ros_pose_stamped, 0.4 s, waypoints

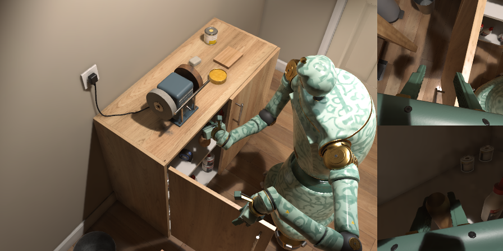R 553 -273 207, 31 -87 -37, -94 -34 1, 27. L 534 340 393, 34 -19 -92, -64 -76 -8, 50. Camera 833 913 1715, -10 -61 -78, -99 14 2
right_pose: {position: {x: 0.5535, y: -0.2729, z: 0.2065}, orientation: {x: 0.678, y: -0.476, z: 0.457, w: 0.324}}
right_gripper: {position: 0.0273}
left_pose: {position: {x: 0.5338, y: 0.3398, z: 0.3925}, orientation: {x: 0.918, y: -0.343, z: 0.199, w: 0.029}}
left_gripper: {position: 0.0498}

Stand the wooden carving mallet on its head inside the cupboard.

right_pose: {position: {x: 0.5644, y: -0.2977, z: 0.1755}, orientation: {x: 0.669, y: -0.492, z: 0.450, w: 0.330}}
right_gripper: {position: 0.0000}
left_pose: {position: {x: 0.5335, y: 0.3401, z: 0.3922}, orientation: {x: 0.918, y: -0.343, z: 0.199, w: 0.029}}
